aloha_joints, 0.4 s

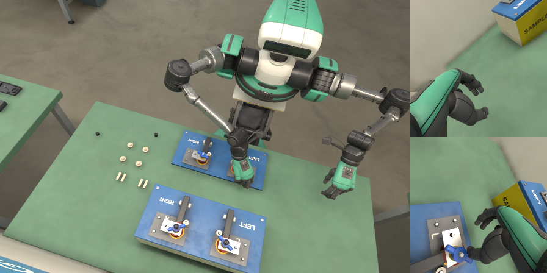R joints 114 34 -106 102 -92 53 -155, 520 -14 72, -9 -9 -99, 71 70 -13, 47, tips 17 17 124, 24 79 125, 6 79 125, -10 41 65, -21 39 59. L joints 141 80 -121 121 76 -67 44, 501 303 152, 1 -1 -100, -100 0 -1, 32, tips 15 -23 124, 24 -70 126, 6 -70 126, -10 -40 66, -21 -39 60. Torso joints 207. Base. Camera 947 -126 990, -52 -8 -85, -27 96 8
[2.464, 1.399, -2.104, 2.115, 1.330, -1.167, 0.770, 0.33, 0.015, -0.023, 0.124, 0.024, -0.070, 0.126, 0.006, -0.070, 0.126, -0.010, -0.040, 0.066, -0.021, -0.039, 0.060, 1.994, 0.599, -1.842, 1.777, -1.611, 0.928, -2.698, 0.49, 0.017, 0.017, 0.124, 0.024, 0.079, 0.125, 0.006, 0.079, 0.125, -0.010, 0.041, 0.065, -0.021, 0.039, 0.059, 0.207, 0.000, 0.000, 0.000]

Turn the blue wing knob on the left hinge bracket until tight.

[2.464, 1.401, -2.104, 2.114, 1.331, -1.166, 0.767, 0.33, 0.015, -0.022, 0.124, 0.024, -0.069, 0.126, 0.006, -0.070, 0.126, -0.009, -0.040, 0.065, -0.021, -0.039, 0.060, 2.021, 0.668, -1.849, 1.952, -1.680, 0.945, -2.575, 0.52, 0.013, 0.014, 0.124, 0.024, 0.080, 0.125, 0.006, 0.079, 0.125, -0.010, 0.041, 0.065, -0.021, 0.039, 0.059, 0.207, 0.000, 0.000, 0.000]
